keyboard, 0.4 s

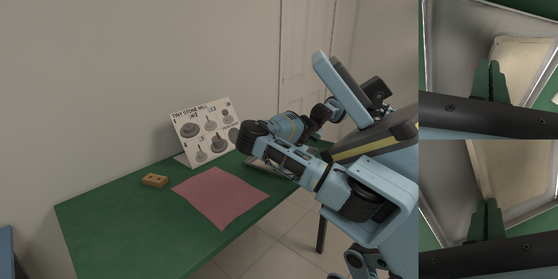R 425 548 1086, -30 92 27, -68 -40 61, 2. L 298 550 945, -30 91 27, -67 -40 62, 2. Base. Camera 1395, -4 40 92, 100 9 0

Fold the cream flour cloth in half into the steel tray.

R> d11 f16 s11 i1 j1 L> d11 f16 s11 i1 j1
